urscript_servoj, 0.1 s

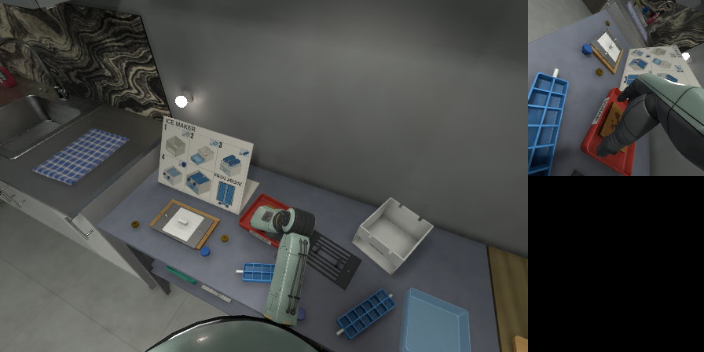R joints 33 6 108 30 -87 -72, 542 -182 91, 17 -23 -96, 78 63 -1, 72, tips 19 -8 149, 20 115 151, 8 52 89, -14 48 79. Torso joints 721. Base. Head -18 47. Camera 106 -25 881, 65 -21 -73, -31 -95 0
servoj([0.5761, 0.0961, 1.8899, 0.5149, -1.5128, -1.2578])
rq_move(95)
set_thumb([0.019, -0.008, 0.149])
set_index([0.020, 0.115, 0.151])
set_middle([0.008, 0.052, 0.089])
set_ring([-0.014, 0.048, 0.079])
set_torso([0.721])
set_base([0.000, 0.000, 0.0000])
set_head([-0.3143, 0.8219])

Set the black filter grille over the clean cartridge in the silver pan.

servoj([0.6832, 0.0366, 1.9311, 0.5305, -1.4507, -1.3933])
set_thumb([0.020, -0.007, 0.149])
set_index([0.019, 0.119, 0.150])
set_ring([-0.013, 0.048, 0.079])
set_base([0.000, 0.000, 0.0002])
set_head([-0.3122, 0.8219])
